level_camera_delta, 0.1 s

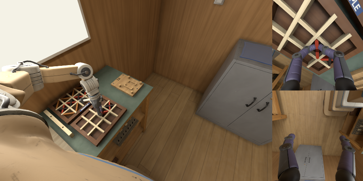R 450 348 -62, 0 100 0, -85 0 52, 126, tips 0 -74 146, 0 74 147. L -219 656 397, 2 100 -5, -20 6 98, 3, tips 0 8 145, 0 -11 146. Base. Head 31 49. Camera 692, 0 75 66, 100 0 0

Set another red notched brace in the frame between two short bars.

R500500500500500500500 L501502500500500500497t500473483i500542469 B500500500
